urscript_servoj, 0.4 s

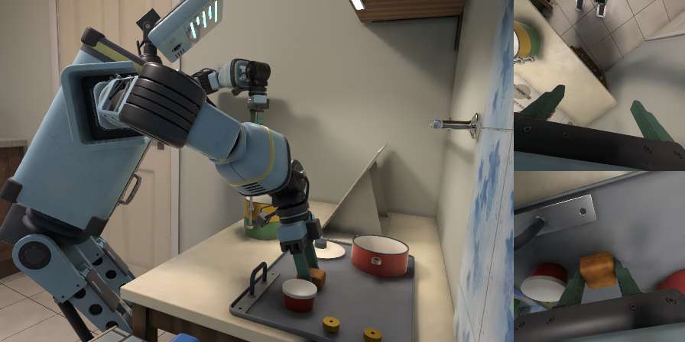R joints 125 75 -124 114 59 -63 86, 462 -458 24, 26 -21 -94, 61 79 -1, 47. L joints 144 41 -99 103 -69 94 -118, 478 191 295, 0 0 -100, 0 100 0, 110. Torso joints 401. Base. Camera 192 -1082 346, 23 96 -16, 97 -22 4
servoj([2.1884, 1.3160, -2.1619, 1.9839, 1.0336, -1.1019, 1.5078]) # right
rq_move(147) # right
servoj([2.5096, 0.7136, -1.7229, 1.8055, -1.1958, 1.6421, -2.0626]) # left
rq_move(0) # left
set_torso([0.401])
set_base([0.000, 0.000, 0.0000])

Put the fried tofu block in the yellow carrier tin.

servoj([2.2890, 1.3319, -2.0489, 2.0910, 1.1441, -1.3089, 1.5243]) # right
rq_move(149) # right
servoj([2.5092, 0.7138, -1.7231, 1.8049, -1.1960, 1.6420, -2.0634]) # left
set_base([0.000, 0.000, -0.0002])
